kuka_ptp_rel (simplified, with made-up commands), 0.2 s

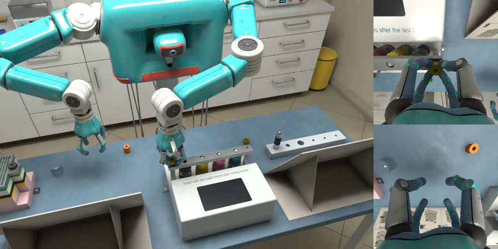R joints 45 78 -68 135 69 -75 24, 290 -316 132, -1 0 -100, 71 70 -1, 54, tips 0 -34 123, 34 0 123, 0 34 123, -34 0 123. L joints 83 4 -79 62 -99 82 29, 447 -74 157, 2 0 -100, 70 -71 1, 17, tips 0 15 120, 15 0 121, 0 -15 120, -16 0 120. Torso joints 589. Base. Camera 1069 -171 838, -74 18 -65, 25 97 -2

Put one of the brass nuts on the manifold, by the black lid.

R: GRIP(54.2)
L: GRIP(20.0)
L: SET_thumb({thumb_x 0.0, thumb_y 27.5, thumb_z 17.7})
L: SET_index({index_x 37.6, index_y 0.0, index_z 30.8})
L: SET_middle({middle_x 0.0, middle_y -36.9, middle_z 30.2})
L: SET_ring({ring_x -37.9, ring_y 0.0, ring_z 31.2})
